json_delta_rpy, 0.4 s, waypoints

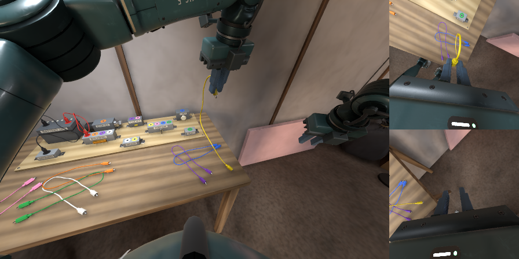R 436 -384 214, 41 -11 -91, -26 -97 0, 26. L 485 -62 377, 27 12 -96, 43 -90 1, 13. Base. Head 0 38. Camera 116 0 512, 79 0 -62, 0 -100 0

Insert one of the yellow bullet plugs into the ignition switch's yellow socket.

{"right": {"position": {"x": 0.1, "y": 0.0, "z": 0.7}}, "left": {"position": {"x": -6.6, "y": 9.5, "z": 66.3}, "rotation": {"roll": 4.8, "pitch": -10.0, "yaw": -13.9}, "grip": 0.00}, "base": {"forward": 0.0, "left": 0.2, "turn_left": 0.0}}
